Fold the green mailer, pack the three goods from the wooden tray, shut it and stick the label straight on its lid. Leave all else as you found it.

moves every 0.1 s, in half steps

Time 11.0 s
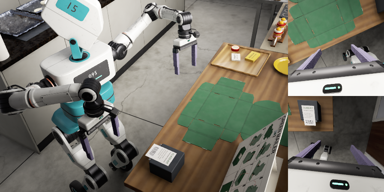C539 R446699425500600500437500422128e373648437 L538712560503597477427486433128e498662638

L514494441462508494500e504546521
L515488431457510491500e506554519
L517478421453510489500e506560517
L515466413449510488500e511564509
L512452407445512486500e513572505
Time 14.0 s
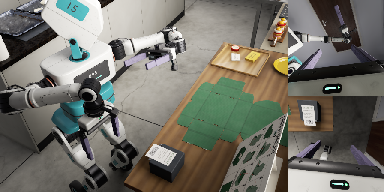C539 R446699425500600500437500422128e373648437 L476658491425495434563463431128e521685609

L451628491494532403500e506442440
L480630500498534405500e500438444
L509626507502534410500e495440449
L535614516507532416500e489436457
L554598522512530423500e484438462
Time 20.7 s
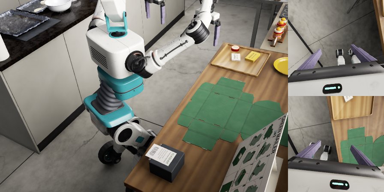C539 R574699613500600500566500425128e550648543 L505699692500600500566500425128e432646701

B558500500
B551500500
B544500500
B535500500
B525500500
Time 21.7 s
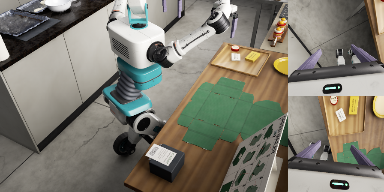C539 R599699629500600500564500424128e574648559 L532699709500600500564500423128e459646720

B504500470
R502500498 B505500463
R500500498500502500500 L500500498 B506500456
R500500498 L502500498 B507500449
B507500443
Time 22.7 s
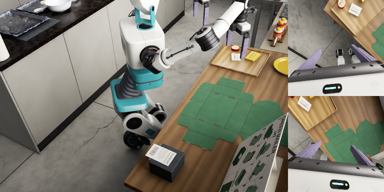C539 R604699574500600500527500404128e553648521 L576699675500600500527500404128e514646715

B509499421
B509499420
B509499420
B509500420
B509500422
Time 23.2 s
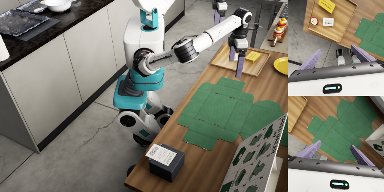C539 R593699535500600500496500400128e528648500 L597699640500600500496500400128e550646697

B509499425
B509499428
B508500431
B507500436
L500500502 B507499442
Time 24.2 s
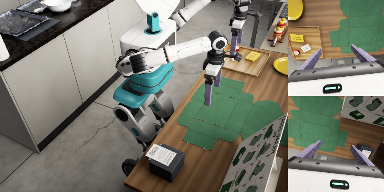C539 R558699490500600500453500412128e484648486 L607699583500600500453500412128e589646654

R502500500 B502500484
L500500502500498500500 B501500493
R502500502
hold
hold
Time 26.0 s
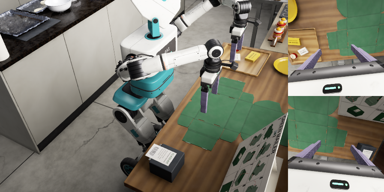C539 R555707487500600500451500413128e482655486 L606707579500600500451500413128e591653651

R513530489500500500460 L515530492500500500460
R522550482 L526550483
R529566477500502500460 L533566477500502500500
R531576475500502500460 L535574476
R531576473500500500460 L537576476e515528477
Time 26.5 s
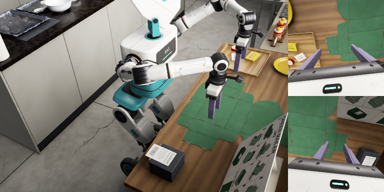C539 R561721483500600500450500413053e487662483 L613721574499600501451500413128e595659646

R531574473500500498460e526528497 L537574476
R531574475500500498467 L537574478498502498460
R531574475 L537574478498502498460
R531576475498502500500 L537574476500500500460
R529576477 L533576477500502500460
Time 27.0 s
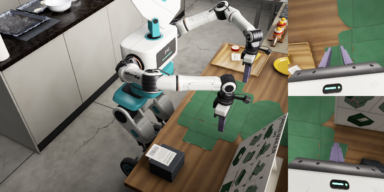C539 R570742475500600500450500414000e495671483 L624742568499600501450500413028e599669638

R522576480 L528576483498502498472
R513564487 L517564488
R507550495 L507550495e505518490
R502534500 L502536498500500500500e501506494
R500522502 L500524500e502508498
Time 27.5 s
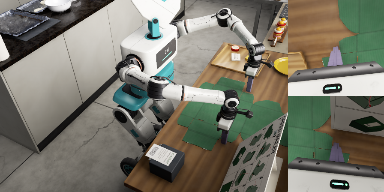C539 R573759473500600500450500414000e500680482 L628758565500600500449500414000e601677633

R500512500 L500512500
R500508498 L500508500
R500510498
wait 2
R503506506 L494506495
R507504511 L491502489
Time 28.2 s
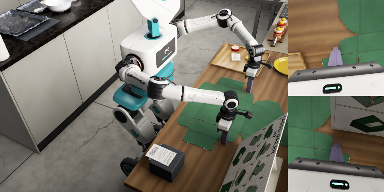C539 R573759473500600499449499414000e500680482 L628759565500600500449500414000e601677633

R508504515 L489502487
R508502515 L493502489
R507498513 L495498493
R505492509 L497490494
R505476511 L495476493
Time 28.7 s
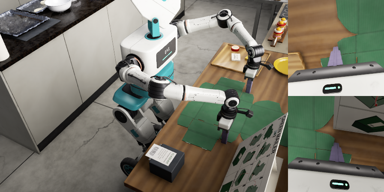C539 R574759474499600499449499414000e501679483 L627759563500600501449501414000e601677632

R507462513 L493462489
R512456519 L490454483
R512460519 L488458481
R503486506e500490504 L496488496
R493520489e492502495 L507520513
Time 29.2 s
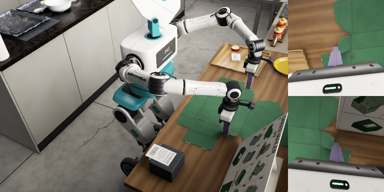C539 R575750476500600499449499414000e501676484 L626750562500600501449501414000e600674631

R492542485 L510542517
R493546489 L505546511
R498530500 L500532500
R505506507 L497506494
R507482511 L493480489
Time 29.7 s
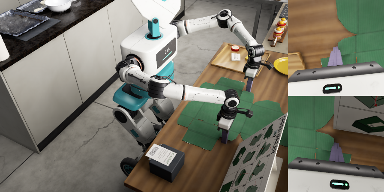C539 R574759474500600500449500414000e501679483 L627759563500600500449500414000e601678632

R508464515 L491464487e491478491
R514456524 L486456478
R517456530 L481456470
R524460539 L476460459
R529466547504500498500 L473468453498500502500
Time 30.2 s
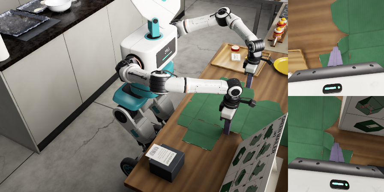C539 R577747480500600499449499414000e503674486 L623747558500600501449501414000e598672628

R532478554511500493500 L470480446489500507500
R532490554519500490500 L470490446481500510500
R529502551524500486500 L469500450476500514500
R527514547526500485500 L473512455474500515500
R524524541526500485500 L476522459474500515500
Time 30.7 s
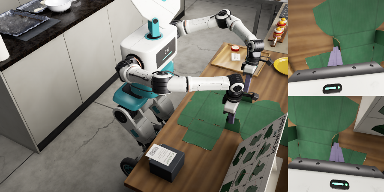C539 R586746494509598516450519415000e504677486 L615746544490598484450481415000e599675626

R520530534524500486500e490524485 L480530464476500514500
R517532528517500490500e495524489 L483534472483500510500
R514534522511500493500e501522494 L486534478489500507500
R510528517e504516498 L492528483
R507522511 L493522489
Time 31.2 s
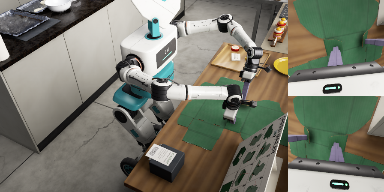C539 R590754501517594530452534419000e504683484 L611754537482594471452466419000e601683628

R503516506 L495516493
R502512504 L496512496
hold
R500498502 L500498500
R496480502494500503500 L500480504506500497500
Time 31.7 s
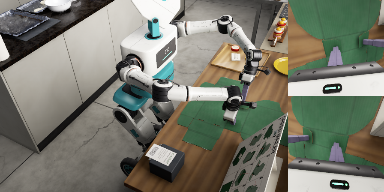C539 R591756502517594529452534419000e504684484 L610756536483594471452466419000e601684627

R492456501487500509500 L495456508513500491500e484456480
R482434500481500512500 L490434515519500488500
R470424499476500514500 L483422526524500486500
R446438500483500510500 L473438547517500490500
R420464499491500507500e438456479 L462466570509500495500
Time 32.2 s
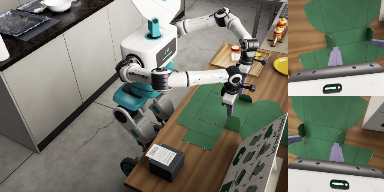C539 R583740503508599513450516415000e503671487 L606740542492599487450484415000e596670625

R406492498496500504500 L459492584506500497500
R402510497496500504500 L454510588506500499500
R400522495495500506500 L454522588506500499500e502486573
R400528495493500505500 L456530590508500497500e499488568
R400532495493500505500 L454532590508500497500e499494564
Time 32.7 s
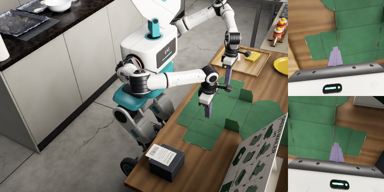C539 R556743502505600507449509414000e480668478 L594743566496600492450491414000e597664646

R400532495493500505500 L454530590508500497500e497498562
R400530495493500507500 L456530590508500497500e494500556
R404528498493500507500 L457528586508500497500e494502554
R422524498495498506500 L464524569508500499500e495504542
R444518498498498504500 L475518550e495504528
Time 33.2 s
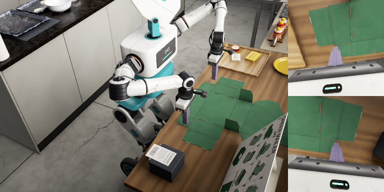C539 R530751501501600501450501414000e460671474 L582751589500600498450499414000e596664662

R472508497498500504500 L487510525504500500500e498502514
R492502499 L497502508
hold
hold
R500512502 L500512500
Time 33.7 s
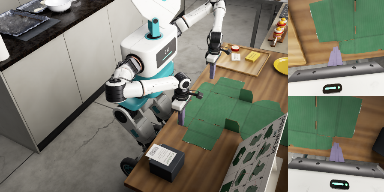C539 R526752500500600500450500414000e457672474 L581752593500600500450500414000e596665664

R500524502 L500524502
R502532502 L500532504
R502532500 L498532502
R500524502 L500522500
R500512500 L500512498
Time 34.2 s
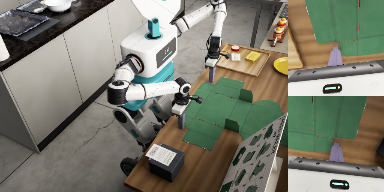C539 R526759501500600500450500414000e459675473 L580759593500600500450500414000e598668662

R503504506 L497504494
R507504513 L493502489
R509504513 L491502487
R507502513 L493502489
R505498509 L497498494
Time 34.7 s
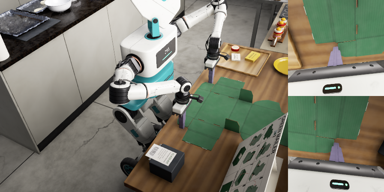C539 R527759502499600499449499414000e461674473 L579759592500600501450501414000e598667660

R505492509 L497492494
R505476511e496486504 L495476491
R507462513e495482506 L493462487
R510456517e499482506 L490456481
R512460519e503482506 L490460479
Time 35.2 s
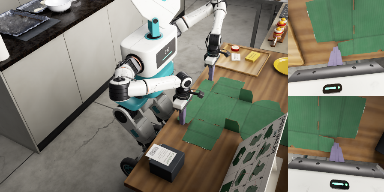C539 R528752504499600499449498414000e461671474 L579752591500600502450502414000e597664660

R504490504e494500499 L499488494
R493522487e483514494 L509520511
R492542483 L510542515e504516515
R493546489 L505546511
R500530500 L500530500
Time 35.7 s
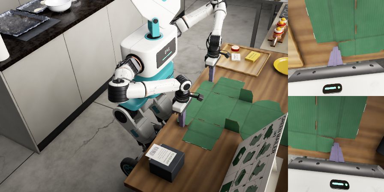C539 R527758502500600500450500414000e460673473 L580758592499600500450500414000e597666661

R505506509 L497506492
R507482511 L493482489
R507466513 L491464487
R512456521 L488456479
R517456530 L483456470
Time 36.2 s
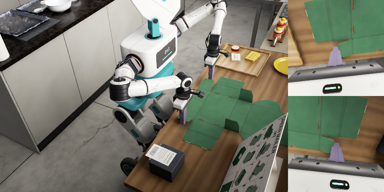C539 R529752505499600499449499414000e462671474 L578752590500600501449501414000e596664659

R522460539 L478460459
R527466545504500498500e533470516 L473466453496500502500e490474461
R531478552511500493500 L470478446489500505500
R530486554517500488500 L470486446481500510500
R529500551524500486500 L471498449476500514500
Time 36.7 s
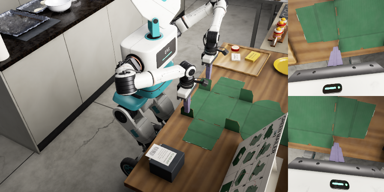C539 R536744517504600506450507414000e468666477 L571744577496600494450493414000e595660651

R527514545526500485500 L475512455474500515500
R524524541526500485500 L476524459474500515500
R520530536524500486500 L480532466476500514500e514532516
R517532528519500490500 L483534472483500510500e512526505
R514532522511500493500 L486532476489500507500e509518493
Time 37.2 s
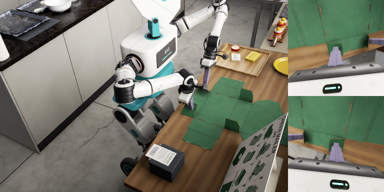C539 R542751528516595528452532418000e466675473 L565751567484595473452468418000e599668654

R510530517 L490528483
R507524513 L493522489
R503516506 L497516494
R502510504 L498510496
L498506498
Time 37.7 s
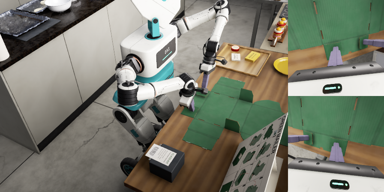C539 R544756530517594529453534419000e469676473 L563756564483594471452466419000e600670650

R500498500e502490504 L500500500
R502480496494500503500 L504480500506500497500
R505456492487500509540 L508456501513500491500
R510432485481500512500 L510430501519500488500
R519420474476500514500 L509418511524500484540e467438468
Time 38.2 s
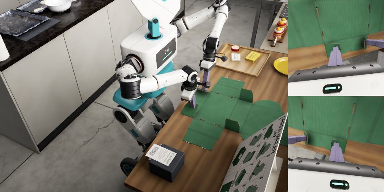C539 R545747529512597520451524416000e474669476 L565747564488597480451476416000e597664646

R533434455483500510500 L503432528518498480500e465438488
R547458439491500507500 L495456544511498477500e469448507
R564480430494500503500 L491480549507500475500e471456511
R578494432492500503500 L491496545505500474500e470460503
R582500434491500505500 L497500530504498480500e478474498
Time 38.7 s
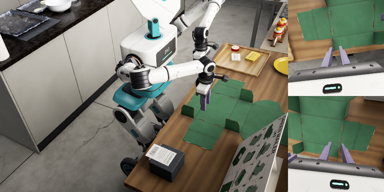C539 R560736513505599510450511414040e485664482 L564737575511599490449497414038e588650646

R585502437492500503500 L500500514e488488497
R585504435490500503500 L500502504500500498500e496496500
R583504437490500503500
R574504444492500503500
R561502452492500501500
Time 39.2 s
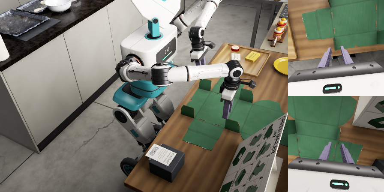C539 R582737496500600503450503414040e507669491 L564737577515598491450500414040e587648646

R537502472
R515502488496500500500
hold
hold
hold
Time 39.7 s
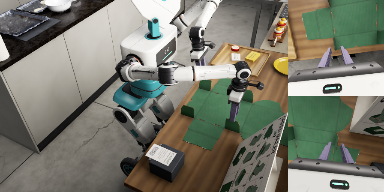C539 R587737492500600500450500414040e512671495 L564737577515598491449500414040e587648646

hold
R502514500 L502512500
R502528500 L506528499
R502544500 L509544495
R500554500 L509554495
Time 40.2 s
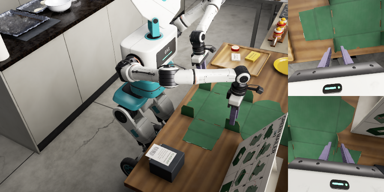C539 R587744492500600500450500414040e512673494 L565744576515599491450500414040e589650644

R500556500e501518494 L509556495
R500550500e502514496 L507550495500500500500
R500532500 L504534498
R500516500 L504516500
L502504500
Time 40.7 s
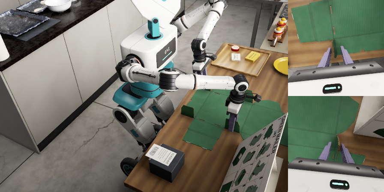C539 R587754492500600500450500414040e513677493 L566754575515599491450500414040e591654639

hold
R500500500500500500460 L500500500500500500460
hold
hold
hold
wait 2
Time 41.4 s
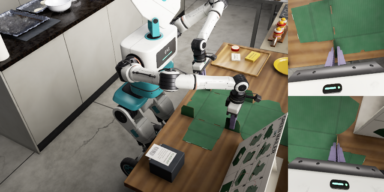C539 R587754492500600500450500414002e513677493 L566754575515599491450500414003e591655639

hold
hold
hold
R500498500498500496500 L502496498503500506500
R500496500495500491500 L502494496509500513500
R498496502493500487500 L504492496514500522500
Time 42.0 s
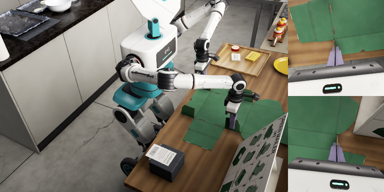C539 R587753492504600497450500414002e511676491 L567753575508600496449501414002e593656639

R496494502492500485500 L506490497515500528500e514524502
R496494502492500485500 L509490495517500530500
R496494502492500483500 L509490495517500530500
R496494504492500483500 L509490495517498530500
R496494504490500483500 L509492495517498530500
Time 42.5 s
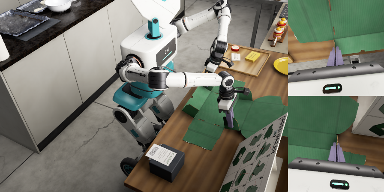C539 R586752493520597488449500414002e501670486 L569749574478597513449500414002e597665637

R496494504490498483500 L511492493519500530500
R496494504492498483500 L511492493519500530500
R496494502492498483500 L509494493517498530500
R496494504490500483500 L511496493517498530500
R496494504490500483500 L511496493517500530500e499538454
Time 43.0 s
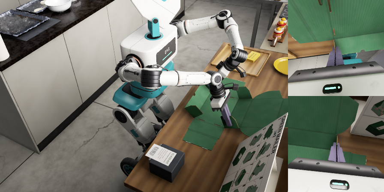C539 R584750494535591478449499414002e494666484 L572747572451583528449500414002e599676627

R494496503490498483500 L511498493519500530500e493538449
R494494503490498481500 L513498491519500530500
R496496504492498483500 L513500493517498528500
R496496504493498487500e483508488 L509502495514498522500
R498498504495500489500 L506502497510500515528e486524464
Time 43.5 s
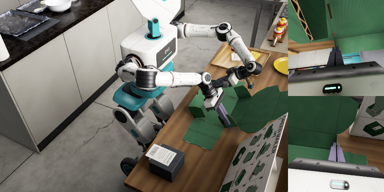C539 R583749494548583472449500414002e488665482 L575747570432562540449500414002e597688613

L502502498505500509500
R500498502
hold
hold
R500500498498500498500
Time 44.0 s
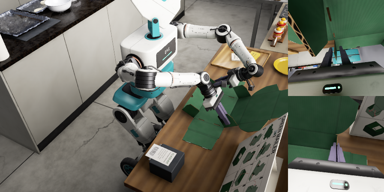C539 R583749495549582472450500414002e488666482 L576747570431560540449500414030e596690611

hold
hold
hold
hold
L500490498495500489500
L502480498486500476500
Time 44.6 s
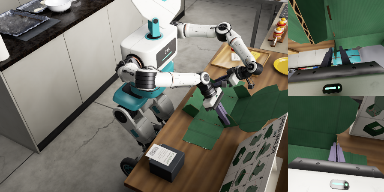C539 R583749495549582472450500414002e488666482 L576746570435565539449500414030e596688612

L508466497478500461500
L517460492471500453500
L532456481469500448500e488408557
L549456473469498448500e479416546
L558458468471498451500
